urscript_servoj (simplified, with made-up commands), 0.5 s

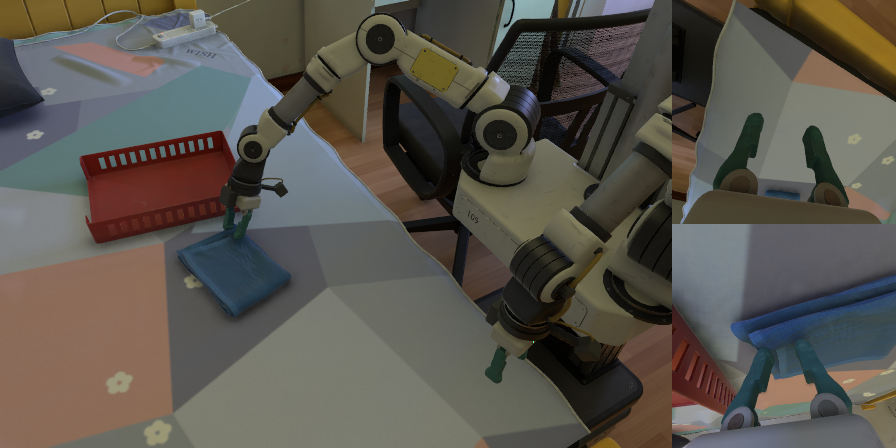R joints 55 61 30 83 -15 28 -41, 524 -420 49, 36 11 -93, -21 98 4, 24. L joints 12 -1 15 140 0 41 -74, 323 162 186, 0 0 -100, 98 21 0, 45. Torso joints 383. Camera 780 434 874, -37 -63 -68, -87 49 3
right: servoj([0.9561, 1.0587, 0.5221, 1.4539, -0.2532, 0.4937, -0.7237])
right: rq_move(169)
left: servoj([0.2050, -0.0211, 0.2679, 2.4368, 0.0031, 0.7242, -1.2941])
left: rq_move(97)
set_torso([0.383])

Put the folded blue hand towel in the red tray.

right: servoj([0.9334, 1.1751, 0.5855, 1.1657, -0.1958, 0.7597, -0.7620])
left: servoj([0.2052, -0.0222, 0.2676, 2.4378, 0.0039, 0.7239, -1.2951])
